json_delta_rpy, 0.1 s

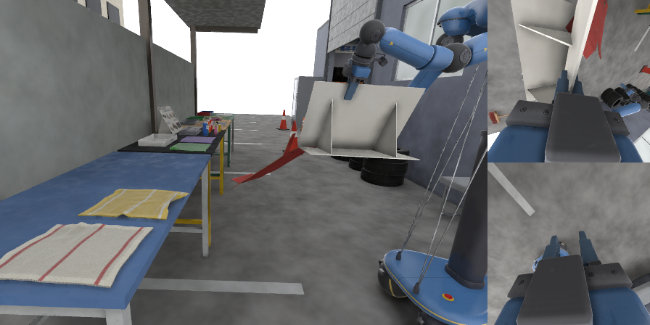R 444 -584 1027, 14 -15 -98, -47 -88 6, 40. L 739 191 1232, 5 -45 -89, -1 -89 45, 7. Base. Camera 1159 1199 1232, -3 -97 -26, -100 2 3

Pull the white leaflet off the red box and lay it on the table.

{"left": {"position": {"x": -0.2, "y": 8.5, "z": -2.1}, "rotation": {"roll": 6.1, "pitch": 0.0, "yaw": 0.4}, "grip": 0.00}}
